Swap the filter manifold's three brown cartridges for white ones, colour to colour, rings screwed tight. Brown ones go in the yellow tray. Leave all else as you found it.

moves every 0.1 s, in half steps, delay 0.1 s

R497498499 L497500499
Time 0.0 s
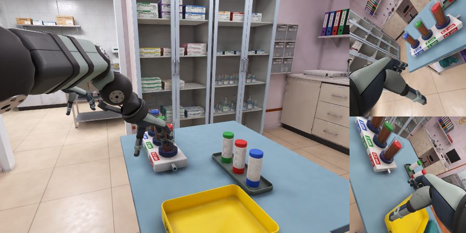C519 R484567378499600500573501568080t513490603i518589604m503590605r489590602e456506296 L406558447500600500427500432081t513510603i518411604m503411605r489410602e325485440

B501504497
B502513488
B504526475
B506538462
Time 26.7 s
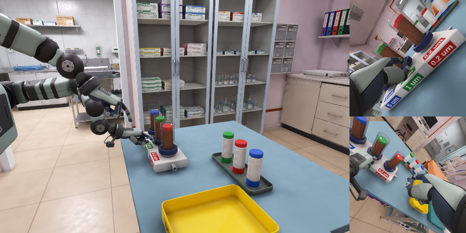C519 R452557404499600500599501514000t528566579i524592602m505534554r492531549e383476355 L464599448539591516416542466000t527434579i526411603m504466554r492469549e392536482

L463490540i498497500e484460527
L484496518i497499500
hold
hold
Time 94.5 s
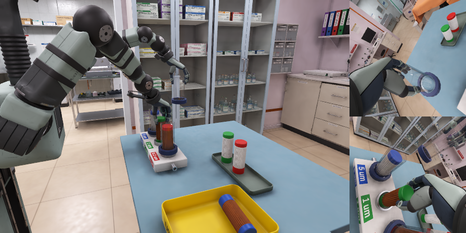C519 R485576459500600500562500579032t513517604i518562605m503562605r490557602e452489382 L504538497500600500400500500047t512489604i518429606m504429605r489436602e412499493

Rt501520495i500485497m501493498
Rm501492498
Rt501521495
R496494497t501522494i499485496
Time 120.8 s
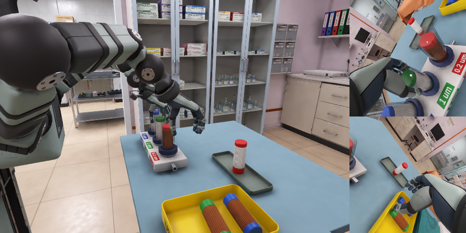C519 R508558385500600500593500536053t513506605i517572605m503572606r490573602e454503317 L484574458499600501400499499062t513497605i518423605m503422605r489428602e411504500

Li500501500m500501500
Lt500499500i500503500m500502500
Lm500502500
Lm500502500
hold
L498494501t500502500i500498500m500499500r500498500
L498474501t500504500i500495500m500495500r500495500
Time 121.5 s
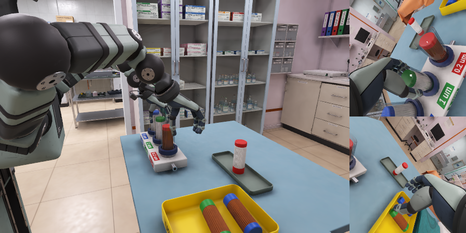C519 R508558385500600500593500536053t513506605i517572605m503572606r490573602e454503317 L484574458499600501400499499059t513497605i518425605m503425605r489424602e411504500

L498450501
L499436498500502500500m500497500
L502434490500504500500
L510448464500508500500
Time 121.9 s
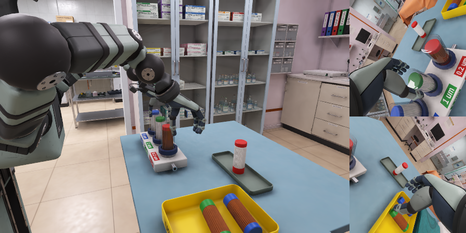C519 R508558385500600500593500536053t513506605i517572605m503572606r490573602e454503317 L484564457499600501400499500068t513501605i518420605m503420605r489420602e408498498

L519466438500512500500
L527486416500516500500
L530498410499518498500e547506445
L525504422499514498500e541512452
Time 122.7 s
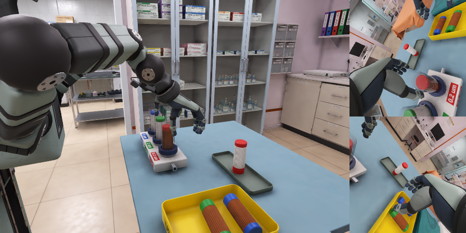C519 R508558385500600500593500536053t513506605i517572605m503572606r490573602e454503317 L493559433500600500401500515068t513501605i518420605m503420605r489420602e418497482

hold
hold
hold
L496518502
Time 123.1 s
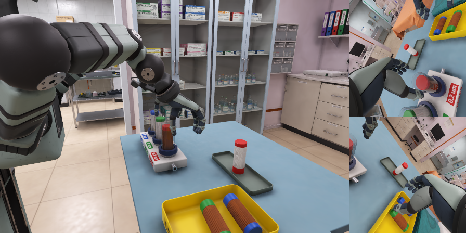C519 R508558385500600500593500536053t513506605i517572605m503572606r490573602e454503317 L493559433500600500401500515068t513501605i518420605m503420605r489420602e418497482

L495538504t500498500i500502500m500502500r500501500
L495548504t500495500i500505500m500505500r500505500
L495548503
L495548503t500493500m500502500r500504500
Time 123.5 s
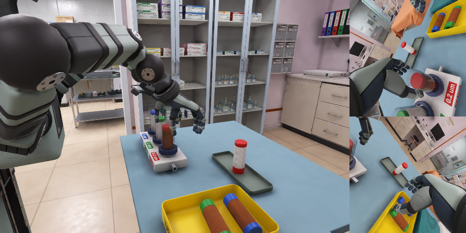C519 R508558385500600500593500536053t513506605i517572605m503572606r490573602e454503317 L492568433500600500401500515060t513497605i518424605m503424605r489423602e421501483

L496542500t500499500m500501500r500501500
L498526501m500501500r500501500
hold
hold
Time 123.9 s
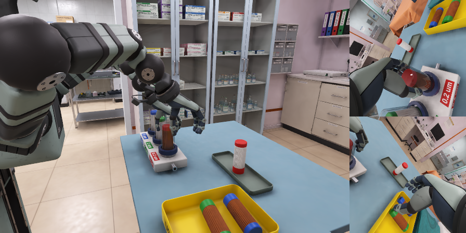C519 R508558385500600500593500536053t513506605i517572605m503572606r490573602e454503317 L492574433500600500401500515058t513496605i518425605m503425605r489425602e422504484

Lt500499500i500502500m500502500r500502500
Lt500495500i500505500m500505500r500505500
Lm500505500
L496498502t500495500i500505500m500505500r500505500
Lt499500500i500501500m500501500r500505500
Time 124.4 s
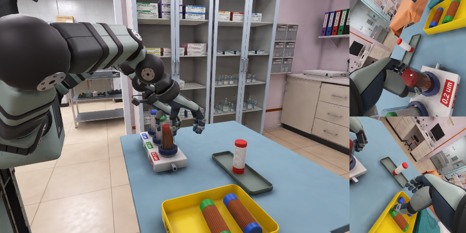C519 R508558385500600500593500536053t513506605i517572605m503572606r490573602e454503317 L492574433500600500401500515051t513493605i518429605m503429605r489430602e422503484

Lt500489500i500506500m500503500
Lt501477497i499511499m500505499
Lt502470494i499516498m500508498
L498496501m500509498
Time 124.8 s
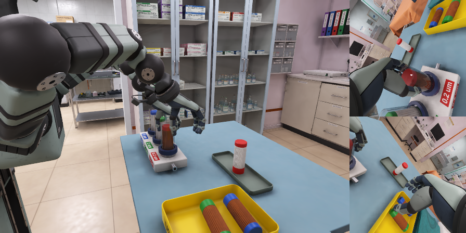C519 R508558385500600500593500536053t513506605i517572605m503572606r490573602e454503317 L492574433500600500401500515048t513490605i518429605m503429605r490434602e422503484

L498488501t502471493i500519497m500511498r500502500
L497480499
L496482500t502472493r500502500
Li499519497
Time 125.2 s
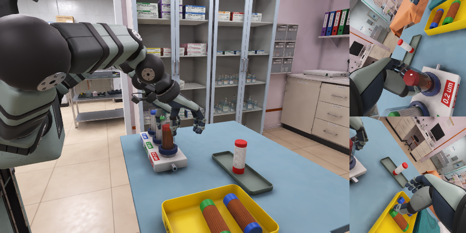C519 R508558385500600500593500536053t513506605i517572605m503572606r490573602e454503317 L492571433500600500401500515047t513490605i518429605m503430605r490435602e421502483

hold
hold
hold
hold
L498470501
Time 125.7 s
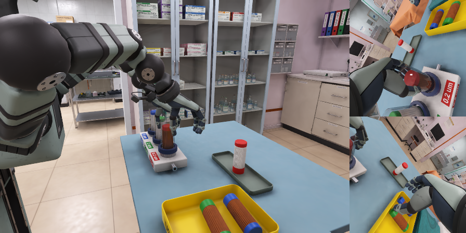C519 R508558385500600500593500536053t513506605i517572605m503572606r490573602e454503317 L492571433500600500401500515047t513490605i518429605m503430605r489436602e421502483

L498440501e488482497
L498414501
L498404501
L498400501
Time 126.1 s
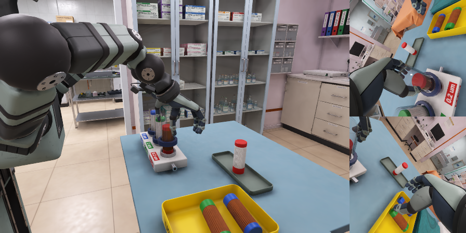C519 R508558385500600500593500536053t513506605i517572605m503572606r490573602e454503317 L492558433500600500401500515047t513490604i518430605m503430605r489436602e417496482

R495498504 L500406504
R488502530500496500500 L507424519
R480506560500490500500 L515446537
R471508589500482500500 L529468566
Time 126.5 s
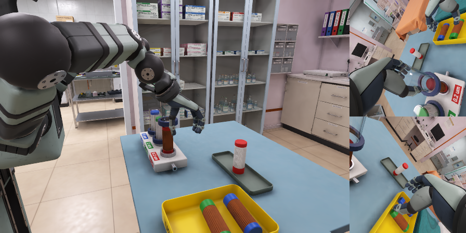C519 R506558388500600500592500538053t513506605i517572605m503572606r490573602e456501321 L493541435500600500401500515047t513490604i518430605m503430605r489436602e413491479

R466510605500476500500e526480565 L541484587
R464512610500472500500e529484570 L545494594
R464512610500470500500e526488574 L545498594
R463510608500472500500e523490577 L544502592502500499500
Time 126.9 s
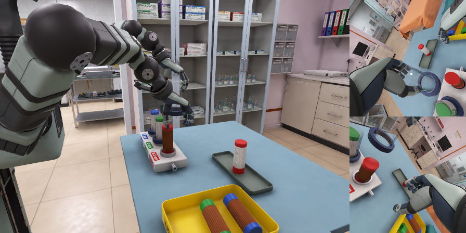C519 R500561410500600500584500554053t513506605i517572605m503572606r490573602e461497336 L503538453500600500401500515047t513490604i518430605m503430605r489436602e415494482

R463508604502474499500 L541502587
R470508590502480499500 L534500572
R477506568500488500500 L526500554
R484502536 L511498528
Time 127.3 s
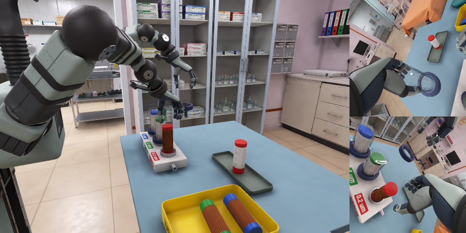C519 R494563431500600500574500567053t513506605i517572605m503572606r490573602e464495351 L511538470500600500401500516047t513490604i518430605m503430605r489436602e420498481

R492498511502498499500 L502498508
R496498497
L496498495
R499500498
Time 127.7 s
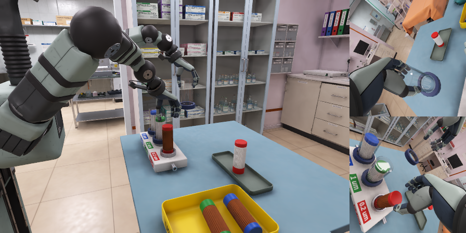C519 R492563434500600500573500569053t513506605i517572605m503572606r490573602e464495352 L513538472500600500401500516047t513490604i518430605m503430605r489436602e420499480

hold
hold
hold
hold
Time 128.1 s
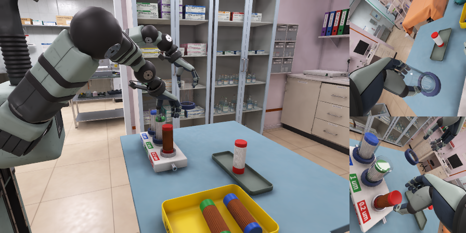C519 R493563434500600500573500568053t513506605i517572605m503572606r490573602e464495352 L513538472500600500401500515047t513490604i518430605m503430605r489436602e420499481

R498498496
hold
hold
hold
R498516501
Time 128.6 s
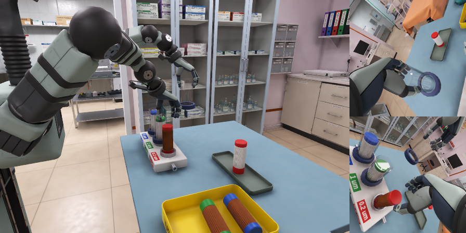C519 R493563434500600500573500568053t513506605i517572605m503572606r490573602e464495352 L513538472500600500401500515047t513490604i518430605m503430605r489436602e420499481

R498532501t500501500i500498500m500498500r500498500
R498540501t500505500i500495500m500495500r500495500
R498540501 Lt501472493m502511498
R497540499
